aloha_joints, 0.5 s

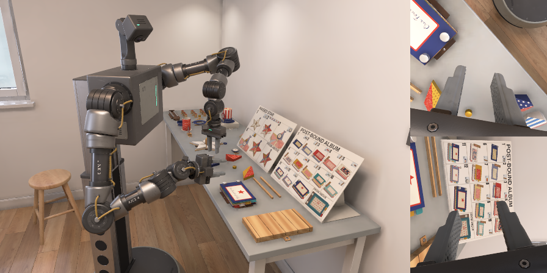R joints -2 25 -21 131 -24 -28 117, 462 -88 196, 72 68 -16, 5 18 98, 43. L joints 108 12 -117 127 -61 1 -99, 394 111 187, 0 0 -100, -87 48 0, 32. Torso joints 793. Base. Camera 586 -1193 731, -16 93 -34, 98 18 1
[1.889, 0.215, -2.040, 2.209, -1.073, 0.025, -1.722, 0.29, -0.034, 0.437, -0.367, 2.281, -0.425, -0.492, 2.042, 0.39, 0.793, 0.000, 0.000, 0.000]

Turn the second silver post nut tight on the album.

done
